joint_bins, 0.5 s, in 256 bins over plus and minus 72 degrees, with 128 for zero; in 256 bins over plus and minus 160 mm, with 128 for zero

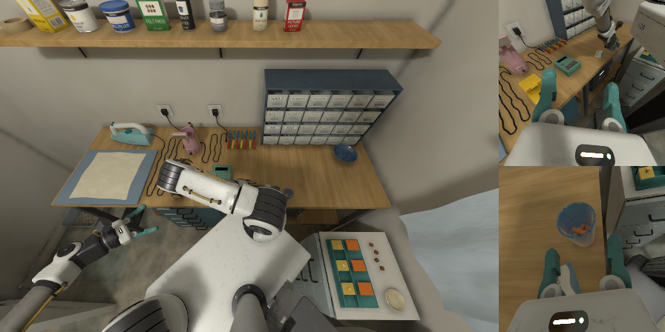R joints -29 80 -31 138 -26 6 -17, 123 -376 65, -46 -64 -61, -81 59 0, 72. L joints 82 75 67 128 2 48 49, 346 87 263, -6 -96 -26, -95 14 -30, 72. Torso joints 831. Camera -8 -47 840, 38 -38 -84, -70 -71 0

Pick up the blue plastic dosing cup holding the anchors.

133 148 127 119 129 116 130 255 128 128 128 128 128 128 128 255 128
